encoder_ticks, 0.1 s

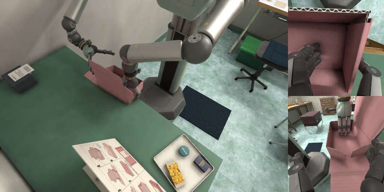R joints 45 57 -75 74 -53 55 97, 449 -226 867, -10 94 -33, 100 10 -1, 126, tips 0 -92 135, 23 90 136, 0 90 136, -23 90 136. L joints 78 9 -111 84 -67 -9 79, 475 13 801, 0 1 -100, -5 100 1, 79, tips 0 49 145, 23 -48 147, 0 -47 147, -23 -48 147. Torso joints 795. Base. Camera 867 364 1577, -46 -30 -84, -63 78 7
2558,2700,1193,2893,1440,2675,3150,126,0,-92,135,23,90,136,0,90,136,-23,90,136,2940,2147,783,3002,1291,1945,2941,79,0,49,145,23,-48,147,0,-47,147,-23,-48,147,795,0,0,2048

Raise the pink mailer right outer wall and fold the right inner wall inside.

2573,2639,1158,2787,1443,2702,3117,126,0,-92,134,23,89,137,0,90,137,-23,90,136,2935,2137,777,2981,1291,1946,2934,80,0,50,145,23,-47,147,0,-48,147,-23,-48,147,795,0,0,2048
